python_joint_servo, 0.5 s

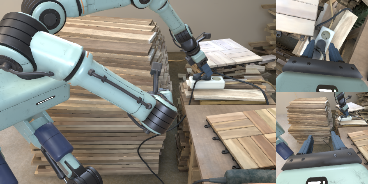R joints -25 73 7 60 39 74 49, 252 264 678, -67 66 -33, 67 73 10, 60. L joints 73 57 -2 58 62 16 111, 110 822 514, 28 50 -82, 87 -50 -1, 48. Torso joints 146. Camera 740 -318 1112, -59 65 -49, 74 67 0
right.servo_j([-0.435, 1.266, 0.124, 1.053, 0.672, 1.296, 0.853])
right.gripper.move(0.060)
left.servo_j([1.277, 0.993, -0.032, 1.014, 1.075, 0.273, 1.942])
left.gripper.move(0.048)
torso.move(0.146)

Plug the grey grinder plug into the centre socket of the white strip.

right.servo_j([-0.435, 1.267, 0.124, 1.052, 0.672, 1.297, 0.854])
left.servo_j([1.535, 0.747, 0.356, 1.427, 1.215, 0.075, 1.579])
left.gripper.move(0.062)
